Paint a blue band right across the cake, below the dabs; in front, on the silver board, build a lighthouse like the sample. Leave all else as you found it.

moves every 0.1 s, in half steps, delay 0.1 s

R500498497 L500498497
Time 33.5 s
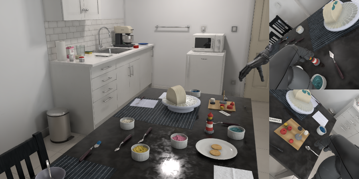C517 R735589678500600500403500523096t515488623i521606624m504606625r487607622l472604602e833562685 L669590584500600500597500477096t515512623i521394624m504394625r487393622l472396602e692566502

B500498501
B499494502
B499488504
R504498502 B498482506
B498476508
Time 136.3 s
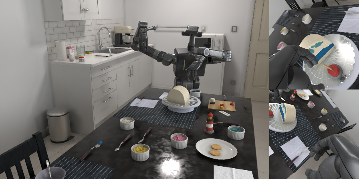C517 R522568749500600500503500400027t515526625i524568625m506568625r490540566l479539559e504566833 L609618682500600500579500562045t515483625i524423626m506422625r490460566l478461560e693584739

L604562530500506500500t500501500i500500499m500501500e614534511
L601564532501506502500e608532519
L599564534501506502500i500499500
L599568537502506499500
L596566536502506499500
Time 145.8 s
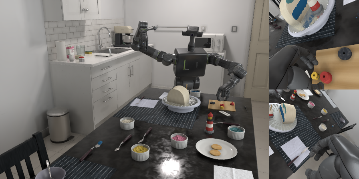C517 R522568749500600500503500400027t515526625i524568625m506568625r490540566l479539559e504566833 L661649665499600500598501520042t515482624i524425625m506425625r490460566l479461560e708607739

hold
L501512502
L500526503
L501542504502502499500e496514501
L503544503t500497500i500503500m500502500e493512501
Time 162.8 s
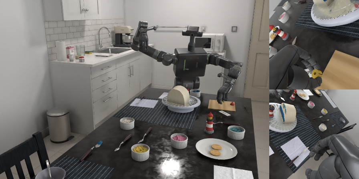C517 R522568749500600500503500400027t515526625i524568625m506568625r490540566l479539559e504566833 L654649657500600500577500563014t515468624i524440626m507438626r490460563l479461557e709605740

L400422524r500500497l500500498e450456490
L394424530r500500497l500500498e443456491
L395428534t500492498m500505498l500500498e441456495
L395428540e438456498
L394432545r499499498l500499498e435458500
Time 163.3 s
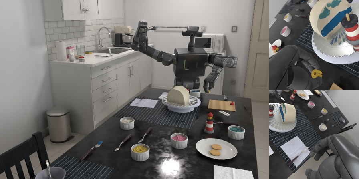C517 R522568749500600500503500400027t515526625i524568625m506568625r490540566l479539559e504566833 L626628664500600500577500564014t515468625i523440626m506438626r491460559l479460553e694591738

L394436548e434462506
L398440550e431462508
L405446552r500499499l500499499e434464512
L423462545
L446482535
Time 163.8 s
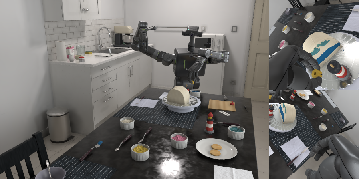C517 R522568749500600500503500400027t515526625i524568625m506568625r490540566l479539559e504566833 L600615676500600500577500564014t515468625i523440626m506438626r490458557l478458551e679582739

L470500520
L489514509
L498518504
L503510503
hold
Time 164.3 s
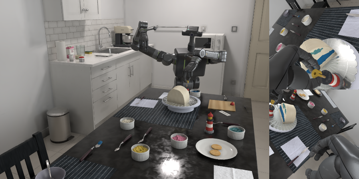C517 R522568749500600500503500400027t515526625i524568625m506568625r490540566l479539559e504566833 L596617679500600500577500564014t515468625i523440626m506438626r490458557l478458551e677583739

hold
hold
L501502502
L501506502
L503512503
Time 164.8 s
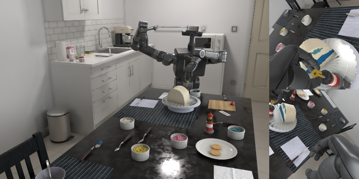C517 R522568749500600500503500400027t515526625i524568625m506568625r490540566l479539559e504566833 L596618679500600500577500564014t515468625i523440626m506438626r490458557l478458551e677583739

L503514503t499492498r500499499
L503518503
L501518502
L501520502
L503520503t500494498i500503499m500504498
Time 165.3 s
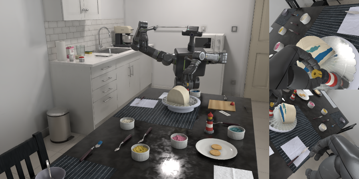C517 R522568749500600500503500400027t515526625i524568625m506568625r490540566l479539559e504566833 L596622679500600500577500564014t514468625i523440626m506438626r490458556l478458551e678585739

L503516503t500498500i500501500m500501500
Lt500501500i500499500m500499500
L501500502t500501500i500498500m500498500
Lt500501500i500497500m500498500
Lt500502500i500497500m500497500
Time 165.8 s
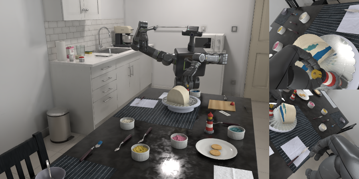C517 R522568749500600500503500400027t515526625i524568625m506568625r490540566l479539559e504566833 L596625679500600500577500564018t514470625i524439626m506436625r490458556l478458551e678587738

Lt500505500i500493500m500495500r500501501l500501501
Lt501507500i500492500m500493500r500503503l500500503
Lm500495500r500502506l500501503
Ll501502506
L503496503r500500503
